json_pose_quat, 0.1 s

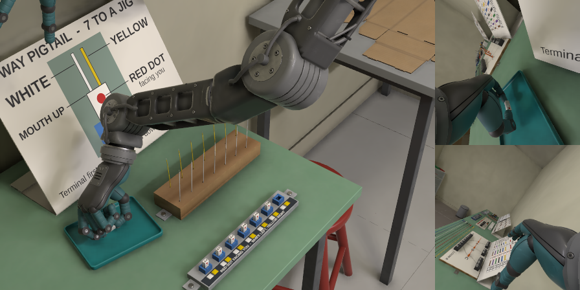R 517 -79 405, 41 8 -91, 90 16 41, 96, tips 15 -12 123, 21 106 124, 4 106 125, -13 107 122. L 464 26 14, -4 39 -92, -99 -10 0, 9, tips 18 -29 106, 18 -64 107, 6 -44 67, -10 -41 59. Base. Camera 830 818 941, -47 -61 -64, -79 62 -1
{"right": {"position": [0.517, -0.079, 0.405], "rotation": [0.134, 0.629, 0.748, 0.163], "gripper": 0.096, "thumb": [0.015, -0.012, 0.123], "index": [0.021, 0.106, 0.124], "middle": [0.004, 0.106, 0.125], "ring": [-0.013, 0.107, 0.122]}, "left": {"position": [0.464, 0.026, 0.014], "rotation": [0.134, -0.727, 0.657, 0.149], "gripper": 0.009, "thumb": [0.018, -0.029, 0.106], "index": [0.018, -0.064, 0.107], "middle": [0.006, -0.044, 0.067], "ring": [-0.010, -0.041, 0.059]}, "base": [0.000, 0.000, 0.000]}

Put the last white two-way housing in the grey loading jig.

{"right": {"position": [0.517, -0.079, 0.404]}, "left": {"position": [0.463, 0.023, 0.014], "rotation": [0.067, -0.771, 0.627, 0.083], "gripper": 0.007, "thumb": [0.018, -0.030, 0.105], "index": [0.019, -0.061, 0.106]}}
